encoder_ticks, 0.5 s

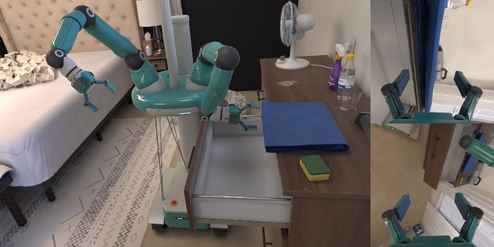R joints 7 29 88 21 67 -31, 519 -162 1072, 0 64 -77, -26 74 62, 96. L joints 13 67 132 -98 107 109, 318 420 881, 0 99 -12, 0 12 99, 96. Torso joints 583. Camera 1422 364 1480, -85 -21 -48, -18 98 -12
2128,2372,3055,2292,2809,1691,96,2195,2812,3547,931,3261,3288,96,583

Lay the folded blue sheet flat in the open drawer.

2088,2414,3094,2348,2756,1765,96,2283,2809,3524,842,3303,3258,56,583
